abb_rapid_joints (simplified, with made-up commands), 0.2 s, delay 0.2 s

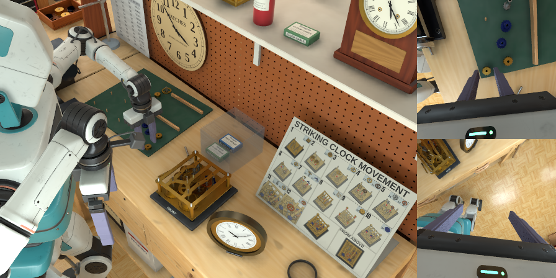R joints 158 55 -113 109 -43 110 -125, 301 -265 412, 0 0 -100, 0 -100 0, 128. L joints 68 75 -82 126 -102 83 -2, 344 313 44, 0 0 -100, 81 59 0, 41. Torso joints 353. Base. Camera 465 -866 1199, 6 71 -70, 100 -10 -1
T_ROB_R: MoveAbsJ [158.0,54.7,-113.5,109.1,-43.2,109.8,-125.2], v10, fine, tool0;
T_ROB_R: g_MoveTo 128.0;
T_ROB_L: MoveAbsJ [68.3,74.5,-81.8,126.0,-102.0,83.3,-2.4], v10, fine, tool0;
T_ROB_L: g_MoveTo 40.9;
Set_torso [353.2];
Set_base [0.0,0.0,0.0];

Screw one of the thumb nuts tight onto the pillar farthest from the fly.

T_ROB_R: MoveAbsJ [158.0,54.8,-113.5,109.3,-43.3,109.7,-125.2], v10, fine, tool0;
T_ROB_L: MoveAbsJ [68.3,74.4,-83.5,125.6,-103.1,81.8,-2.4], v40, fine, tool0;
Set_torso [354.3];
Set_base [-0.1,0.0,0.0];
